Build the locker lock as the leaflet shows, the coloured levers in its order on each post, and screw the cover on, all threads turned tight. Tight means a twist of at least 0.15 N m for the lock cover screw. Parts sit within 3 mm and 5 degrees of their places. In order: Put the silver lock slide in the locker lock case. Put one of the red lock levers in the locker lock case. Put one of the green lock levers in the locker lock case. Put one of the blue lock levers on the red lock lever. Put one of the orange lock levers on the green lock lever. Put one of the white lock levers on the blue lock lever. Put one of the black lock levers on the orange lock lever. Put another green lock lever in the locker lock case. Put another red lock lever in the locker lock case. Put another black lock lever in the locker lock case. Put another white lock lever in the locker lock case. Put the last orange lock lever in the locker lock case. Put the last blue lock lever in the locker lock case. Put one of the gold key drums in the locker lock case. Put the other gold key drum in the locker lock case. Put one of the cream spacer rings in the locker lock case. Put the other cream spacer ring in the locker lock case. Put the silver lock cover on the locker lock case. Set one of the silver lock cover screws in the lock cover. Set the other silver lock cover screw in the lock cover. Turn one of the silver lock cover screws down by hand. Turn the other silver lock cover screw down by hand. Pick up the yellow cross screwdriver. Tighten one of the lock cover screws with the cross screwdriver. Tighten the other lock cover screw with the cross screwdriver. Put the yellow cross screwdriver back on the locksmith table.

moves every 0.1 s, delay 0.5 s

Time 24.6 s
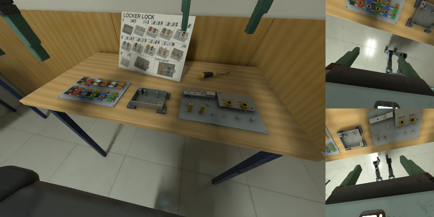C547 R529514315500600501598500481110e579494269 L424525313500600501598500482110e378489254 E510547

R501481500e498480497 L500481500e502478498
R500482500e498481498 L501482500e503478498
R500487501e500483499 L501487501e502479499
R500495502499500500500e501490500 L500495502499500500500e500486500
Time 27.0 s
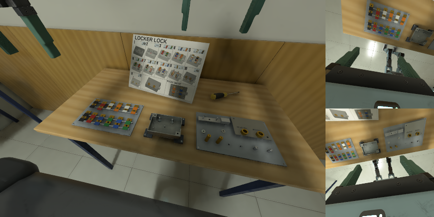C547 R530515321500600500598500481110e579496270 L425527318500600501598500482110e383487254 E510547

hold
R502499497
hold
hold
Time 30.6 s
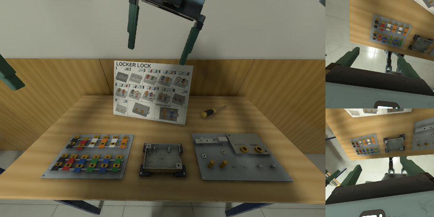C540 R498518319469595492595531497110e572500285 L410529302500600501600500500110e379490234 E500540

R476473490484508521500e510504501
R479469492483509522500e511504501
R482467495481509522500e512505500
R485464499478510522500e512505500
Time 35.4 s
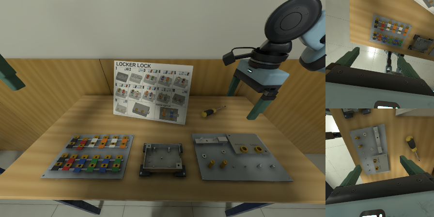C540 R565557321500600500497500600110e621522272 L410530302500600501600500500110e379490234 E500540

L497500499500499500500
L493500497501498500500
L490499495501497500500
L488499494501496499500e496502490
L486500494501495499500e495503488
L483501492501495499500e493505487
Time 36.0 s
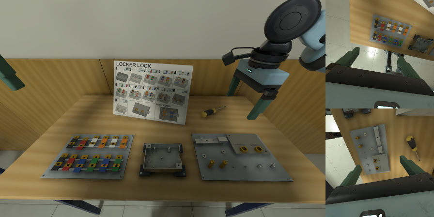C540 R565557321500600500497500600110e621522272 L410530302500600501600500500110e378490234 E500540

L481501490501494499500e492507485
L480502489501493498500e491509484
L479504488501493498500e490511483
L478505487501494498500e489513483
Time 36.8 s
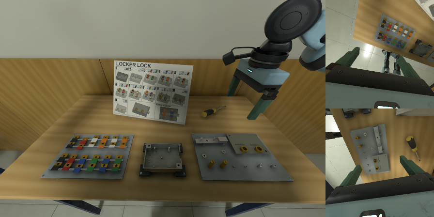C540 R565557321500600500497500600110e621522272 L396530295504600504599496516110e372496222 E500540

L484516488500494495500e489523486
L486518489500495495500
L489519491499496495500
L493520493499497495500
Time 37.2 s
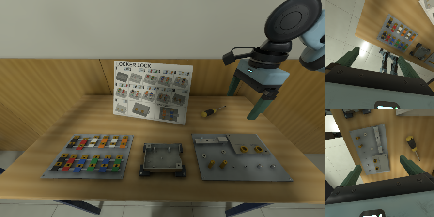C540 R565557321500600500497500600110e621522272 L388534290508600506597491524110e367501216 E500540

L497521495499498495500e491526497
L500521497499500495500e491528501
L503521500499501495500e492528505
L506521502498501496500e493527509
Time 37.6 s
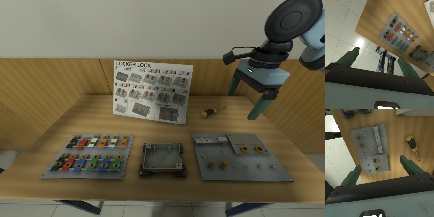C540 R565557321500600500497500600110e621522272 L381542284516598507593482533110e361515209 E500540

L510519504498502496500e494526512
L513517506499504497500e495525515
L514515508499505498500e496522516
L516513509499505499500e497518519
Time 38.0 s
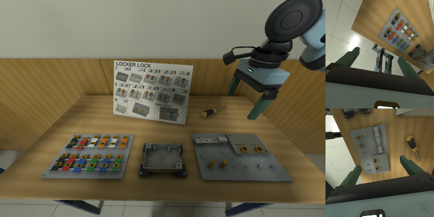C540 R565557321500600500497500600110e621522272 L381550283523597506591476534110e358524209 E500540

L518511509499506500500e499515521
L519509510499506501500
L519507510500506502500
Re500500499 L519504510500507503500e502505522
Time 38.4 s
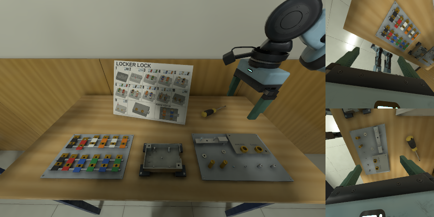C540 R565557321500600500497500600110e621522272 L386558285529596503591472530110e355535213 E500540

Re499500500 L519503509500507504500e503501522
L518501509501506504500e502499521
L516500508501506505500e503499520
Re500498499 L515498507501505505500e504495519
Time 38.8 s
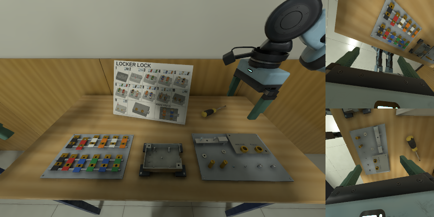C540 R565557321500600500497500600110e621522272 L394563289528596499594473523110e355542222 E500540

L514498506501505506500e505494519
Re500501500 L512497506501505506500e505493517
L511497505501504505500e506491514
L509497504501503505500e505491511
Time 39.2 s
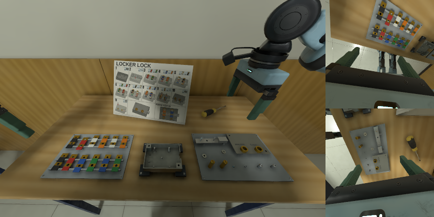C540 R565557321500600500497500600110e621522272 L402564294521598497597480512110e357544234 E500540

L508496504501503505500e504492510
L507496503501503505500e505492511
L506497502501502505500e504492508
L504497502501502504500
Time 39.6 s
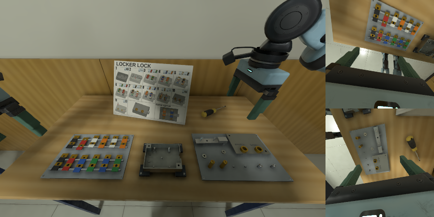C540 R565557321500600500497500600110e621522272 L407562296513599497599488505110e358541240 E500540

L503498502501502503500
L502499501501501502500
L502499501
hold
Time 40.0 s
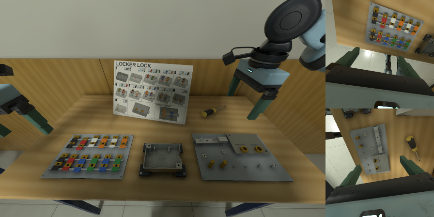C540 R565557321500600500497500600110e621522272 L411561297505600499600495501110e360538245 E500540

hold
hold
R500510500500500500460 L500509500500500501460
R500522500500500500460 L500521500500500501460
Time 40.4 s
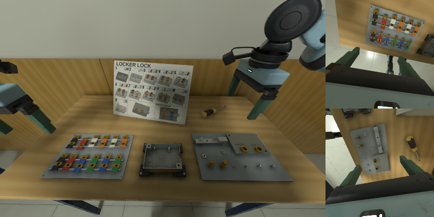C540 R565557321500600500497500600110e621522272 L412560298500600500600500499110e361536247 E500540

R500535500500500500460 L499534500500500500460
R500544500500500500460 L499543500500500500460e495511489
R499549500500500501463 L500547500500500500460e495509490
R500549500 L500547500500500500470
R500541500 L500542500
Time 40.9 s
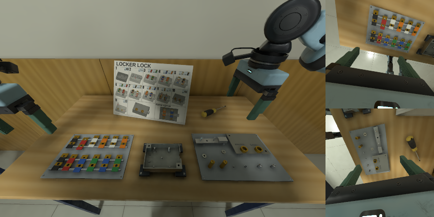C540 R565558321500600500497500600106e621523272 L412561298500600500600500499107e361536248 E500540

R500531500 L499535499
R500522500e501506500 L499526500
R500518499 L500519500
R500515500 L500514500
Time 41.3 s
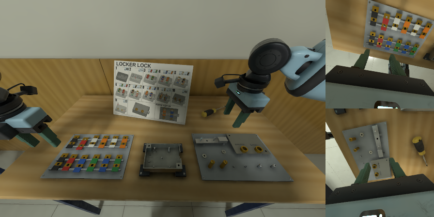C540 R565576321500600500497500600048e624531272 L412579298500600500600500499050e360540244 E500540

R500513500 L500512500
R500508500 L500507500
L500503500
hold
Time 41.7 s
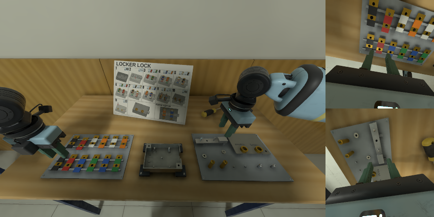C540 R565591321500600500497500600040e625537272 L412595298500600500600500499034e359544242 E500540

hold
hold
hold
hold
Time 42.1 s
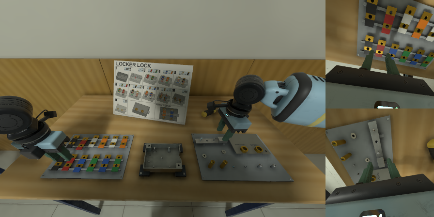C540 R565597321500600500497500600040e625539272 L412600298500600500600500499034e359546242 E500540

R501508500500501500494
R502516500
R502519500499501500500
R501517501
R500516500
R500513500
R500507500
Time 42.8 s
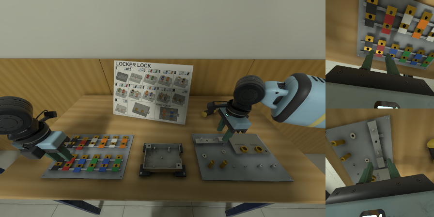C540 R566598321500600500498500600034e625539272 L412600298500600500600500499034e359546242 E500540

hold
hold
R500500500500500500478
hold
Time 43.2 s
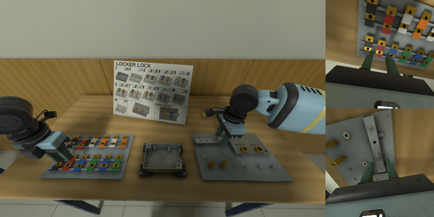C540 R566606321500600499499501600034e625543273 L412600298500600500600500499034e359546242 E500540

hold
hold
hold
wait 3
R500498500
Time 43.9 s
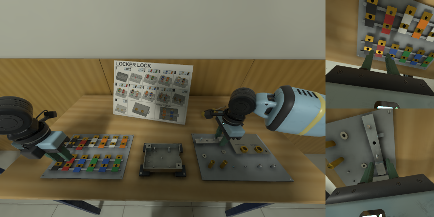C540 R566607321500600499499501600034e625544273 L412600298500600500600500499034e359546242 E500540

R500490500
R499481500e499489500
R495475498e499486500
R490474496
R482483493
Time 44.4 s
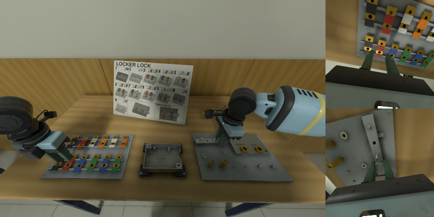C540 R566607321500600499499501600021e625544273 L412600298500600500600500499034e359546242 E500540

R472491490
R463497486500501500500
R456499483e478496519
R454500481e475496520
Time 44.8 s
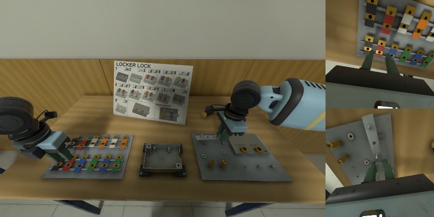C540 R565600321500600499499501600021e625540273 L412600298500600500600500499034e359546242 E500540

R454499482e472495520
R453499482e469495520
R454500482e467496519
R459500484
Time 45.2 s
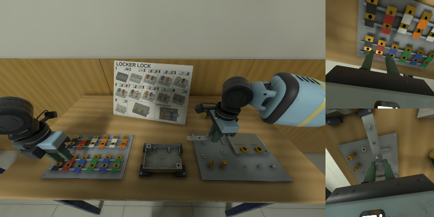C540 R551596316500600500500500600021e620538277 L412600298500600500600500499034e359546242 E500540

R465499486500501501500
R475502490
R484504494
R491507497
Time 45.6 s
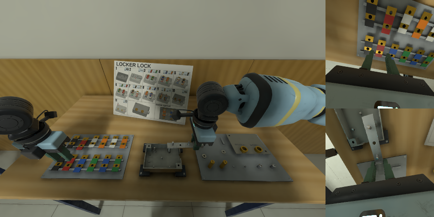C540 R531596308500600500500500600021e607536287 L412600298500600500600500499034e359546242 E500540

R495508498
R498505499
R500501500
hold
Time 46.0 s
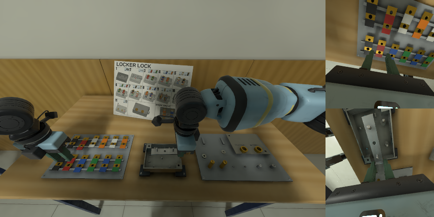C540 R517597303500600500501500600021e594536293 L412601298500600500600500499034e359546242 E500540

hold
hold
hold
hold
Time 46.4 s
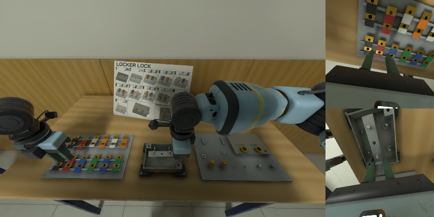C540 R515600302499600500501500600021e592538294 L412601298500600500600500499034e359546242 E500540

R500503502500501500500
R499506503
hold
R499501500
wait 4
